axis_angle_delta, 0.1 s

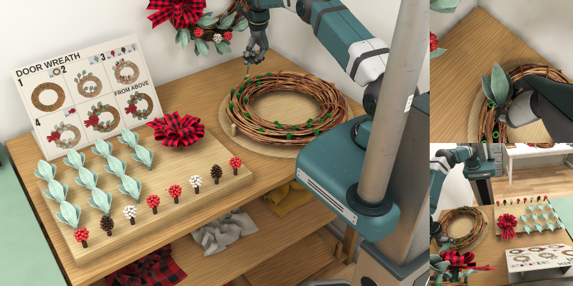R 735 -116 99, 9 59 -80, -12 -79 -60, 0, tips 17 49 120, 17 70 108, 6 43 74. Base. Camera -434 761 940, 65 -41 -64, -55 -83 -3

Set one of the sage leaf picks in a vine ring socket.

position: 0.1 0.2 -0.3; rotation: 0.22 -0.14 -0.97 0.3; thumb: 0.1 0.7 -0.4; index: 0.0 -0.3 -0.1; middle: 0.0 0.0 0.1
base: 0.0 0.0 0.0
